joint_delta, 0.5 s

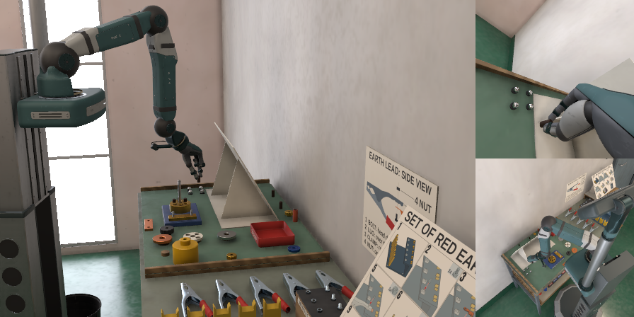R joints -41 65 117 -44 -23, 424 314 102, 25 -9 -96, 52 85 6, 0, tips 15 36 125, 16 58 126, 7 44 64. Torso joints 864. Base. Camera 670 -1696 685, -5 97 -25, 100 5 -1

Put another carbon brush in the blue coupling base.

R595408626466500500t501508498i501492497m500501499
